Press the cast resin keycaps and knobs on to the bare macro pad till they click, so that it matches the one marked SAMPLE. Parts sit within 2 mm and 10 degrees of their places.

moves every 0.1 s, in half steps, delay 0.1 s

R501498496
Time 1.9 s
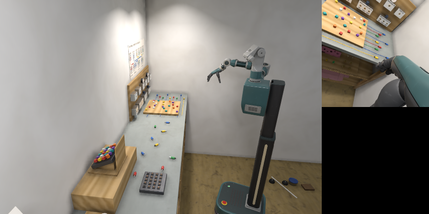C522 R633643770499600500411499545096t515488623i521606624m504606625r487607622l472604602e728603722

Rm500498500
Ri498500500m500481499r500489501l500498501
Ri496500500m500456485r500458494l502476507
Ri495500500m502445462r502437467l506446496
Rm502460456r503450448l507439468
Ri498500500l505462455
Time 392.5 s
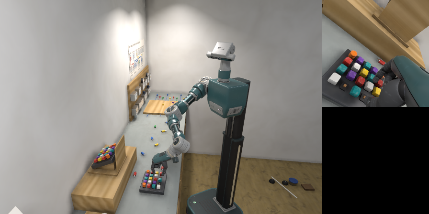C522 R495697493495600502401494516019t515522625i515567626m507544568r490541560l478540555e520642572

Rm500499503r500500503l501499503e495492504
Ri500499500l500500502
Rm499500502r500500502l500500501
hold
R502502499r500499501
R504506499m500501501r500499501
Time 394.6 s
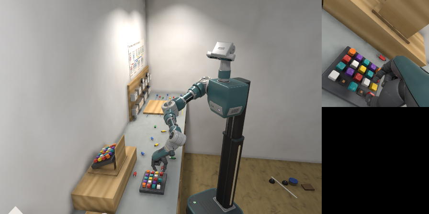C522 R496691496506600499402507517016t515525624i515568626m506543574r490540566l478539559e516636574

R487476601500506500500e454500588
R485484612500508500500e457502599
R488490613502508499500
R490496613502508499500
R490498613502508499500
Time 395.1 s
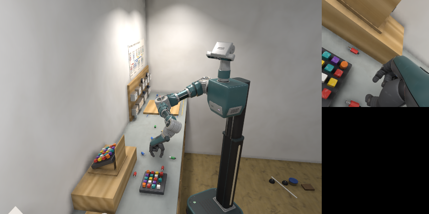C522 R493686523506600498403506523016t515525624i515569626m506543574r490540566l478539559e504635597

R490500613502508499500e485500604
R490500613502508499500e492494604
R492500612502508501500e498492604
R494500612502508501500e505492607
R496500611502506499500e511488607
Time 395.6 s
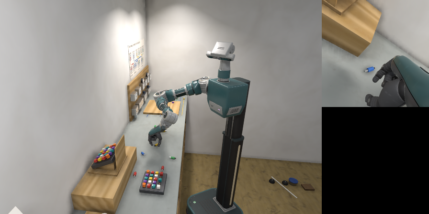C522 R490686552505600498405505530016t515525624i515569626m506543574r490540566l478539559e501635625

R496500611502506499500e520488609
R496500611502508499500e526482609
R498500611500508500500e534478607
R498500611500508500500e542474607
R500498612502508501500e550472604
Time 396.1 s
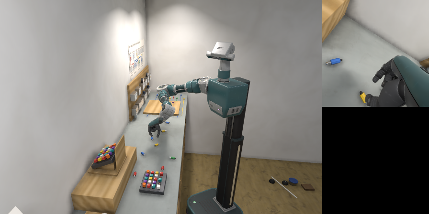C522 R488686582505600498407505536016t515525624i515569626m506543574r490540566l478539559e507631653

R500498612502508501500e558466602
R502500612500506500500e567462600
R504500611500506500500e576464595
R506498610502508499500
R506498610502508501500
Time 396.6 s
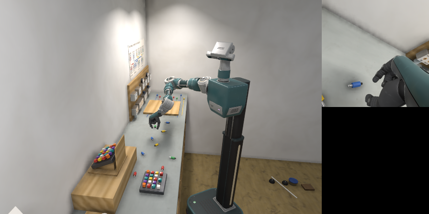C522 R488686612504600499410504542016t515525624i515569626m506543574r490540566l478539559e523623679

R506498610501508502500
R508498612500508500500
R510498611500508500500
R512500611501508502500
R514500610501508502500
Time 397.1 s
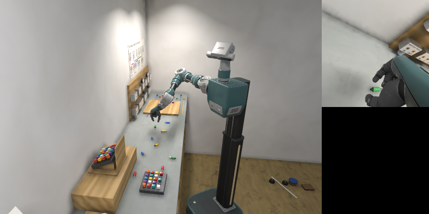C522 R490686642504600499413504549016t515525624i515569626m506543574r490540566l478539559e545609697

R514498610500508500500
R516498612502508499500e582450519
R518498611502508501500e578460512
R518498611501508502500
R520500611500506500500
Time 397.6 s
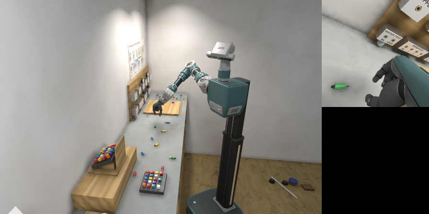C522 R493686671503600499416503555016t515525624i515569626m506543574r490540566l478539559e567595703

R522500608500506500500
R524500608501508502500
R526498609502508501500
R528498608502508499500
R530500608500508500500
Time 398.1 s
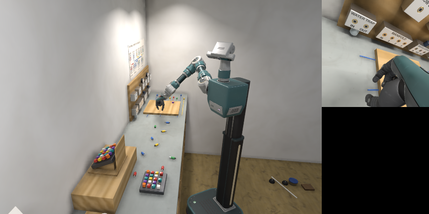C522 R499686700502600499420502560016t515525624i515569626m506543574r490540566l478539559e580586702

R529500606501508502500
R533500605502508501500
R535498604502508499500
R538500606500508500500
R538500606501508502500
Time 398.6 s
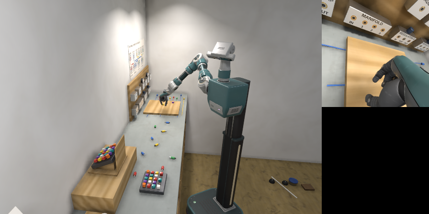C522 R508686729502600499424502565016t515525624i515569626m506543574r490540566l478539559e584579700

R541500603501508502500
R545500602502508499500
R545500602502508499500
R547504601502508499500
R548508599501508502500
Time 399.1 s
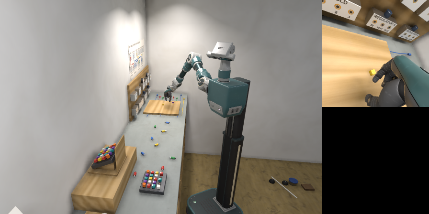C522 R519686757501600500429501570016t515525624i515569626m506543574r490540566l478539559e570575697

R552516598501510502500
R552522596502510501500
R545530579502508499500
R533534557
R519530530502504499500
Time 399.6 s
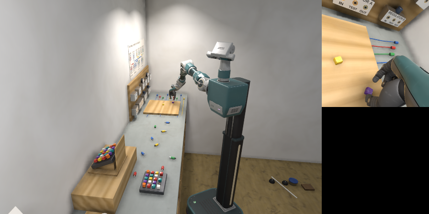C522 R531692781500600499434501575016t515525624i515569626m506543574r490540566l478539559e556591699

R507522510
R502510501
hold
hold
hold
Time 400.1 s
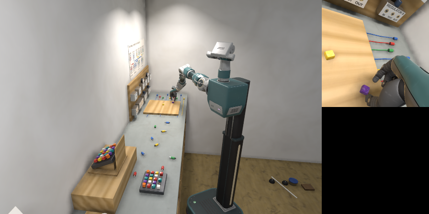C522 R532696785500600500435500576016t515525624i515569626m506543574r490540566l478539559e554601700

hold
R500498494
R499496490
R499496490
R500496492
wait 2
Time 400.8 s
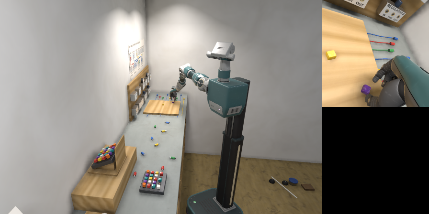C522 R532696784500600500435500576016t515525624i515569626m506543574r490540566l478539559e554600700

R501512496503496503500e484532496
R498524494505492505500e479550498
R498528494
R499522496
R501514496501500502500
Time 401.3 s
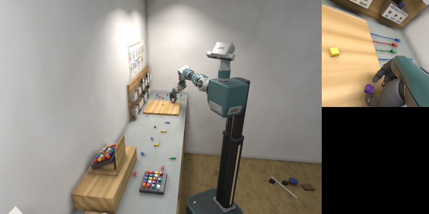C522 R532700784498600502432497573016t515525624i515569626m506543574r490540566l478539559e552605699

R503510495
R503504495
R501506496t499500500
hold
Rt498500500
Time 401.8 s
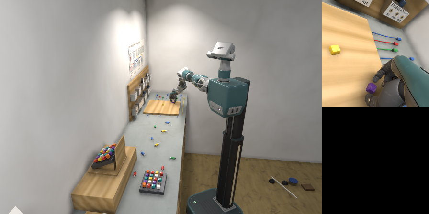C522 R532702784497600503432496573016t516525624i515569626m506543574r490540566l478539559e551608699

hold
hold
R501500496t498500500
R501494496
Rt498500500
hold
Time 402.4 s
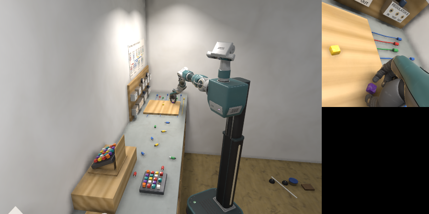C522 R532702784498600502432497573016t515525624i515569626m506543574r490540566l478539559e551608699

R502496493t501500500
Rt501500500
Rt501503500i500496500
Rt500505500i500494500
Ri500494500
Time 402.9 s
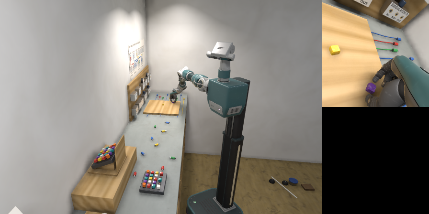C522 R532701784497600502432496573015t515525624i515568626m506543574r490540566l478539559e551607699

Rt500504500i500493500
Rt500504500i501493500
Rt500504500i501493500
Rt500502499i500496498
Rt501506498i501493497m500500498r500500498l501500498
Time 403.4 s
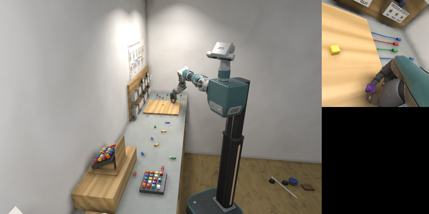C522 R532701784497600502432496573006t515530625i516560627m506543574r490540566l478539559e551607699

R501496496i501494497m500500497r500500497
R501490496t501508498i501494498m500500497l501500497
R501482496m500500497r500500497
R501470496t500507499m500500497r500500497l500500498
R500464494
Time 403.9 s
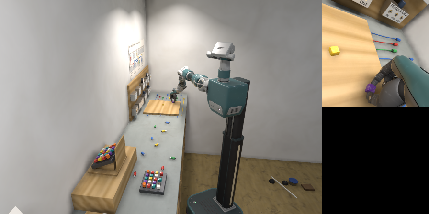C522 R532700784498600503432497573006t515530624i516559625m506544571r490540562l479539556e552605699

R498474494m500500497r500501498l500501498
hold
R501498496
hold
hold
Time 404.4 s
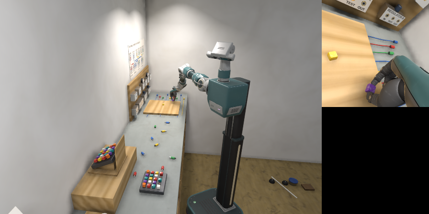C522 R532695783498600502432497573006t515530625i516559625m506544567r490541560l479540554e553600699

hold
R499498496
Re504510501
R499498496
Re512508507
hold
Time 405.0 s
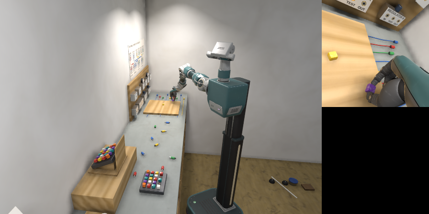C522 R532695784498600502432497573006t515530625i516559625m506544567r490541560l479540554e554600700

R498496494t502507498i501494499m500500499r499501499e514504504
R500492492e514498504
R495480481e518478503
R486466464502498499500
R470460436502494501500
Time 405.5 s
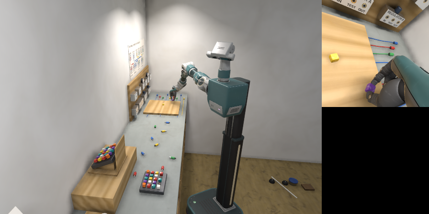C522 R531693782498600503432496574006t516531624i516559626m506544566r490542559l479540554e559595701

R457462412501492502500
R449472398501492502500
R448482394501492502500
R451490399499492502500e596510511
R458494408501494502500e591534512
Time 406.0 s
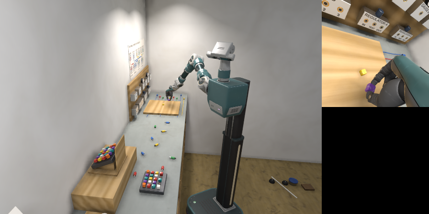C522 R520686759496600504428495569006t516531624i516559626m506544566r490542559l479540554e576579700

R459498404501494502500
R456500394501492504500
R454500388501492504500
R454498388501492502500
R459498389502492501500
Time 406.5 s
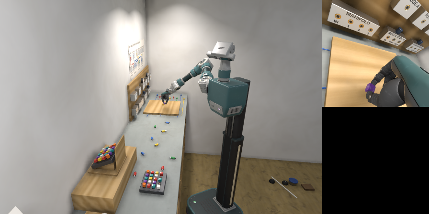C522 R509686734494600505424492565006t516531624i516559626m506544566r490542559l479540554e596590702

R461500388502492501500
R463500388501494502500
R465500387501494502500
R466500387501492502500
R468500386501492502500
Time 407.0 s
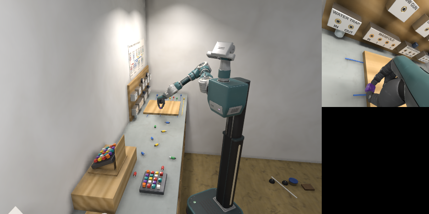C522 R499686705492600506421490560006t516531624i516559626m506544566r490542559l479540554e594597703

R470498386501492502500
R472498385501492502500
R474500385501494502500
R477500386501494502500t500506499i501492498
R479500386501492502500e415530493
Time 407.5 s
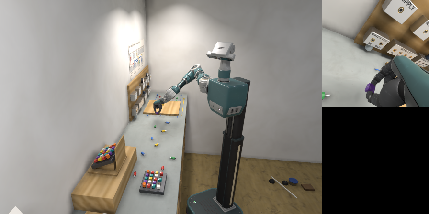C522 R491686676490599506417488555006t516531624i516559626m506544566r490542559l479540554e578603705

R481500385500492500500e406532484
R482500384502494501500
R486500383502494501500
R488500383501492502500
R491498384501492502500
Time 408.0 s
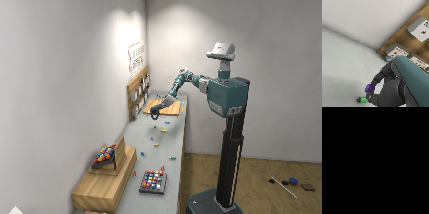C522 R486686646488599506414487549006t516530625i516558626m506544566r490542559l479540554e552609699

R493498384501492502500
R493500384501492502500e394514424
R495500385502494501500e397512412
R497498385502494501500e405510406
R501500384500492500500e418512400
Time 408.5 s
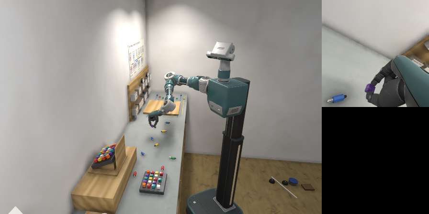C522 R483686615486599507411485543006t516530625i516558626m506544566r490542559l479540554e523614681

R503500385501492502500
R505498384501494502500
R507498384501494502500
R507498384501492502500e457516391
R510500385501492502500e466512391
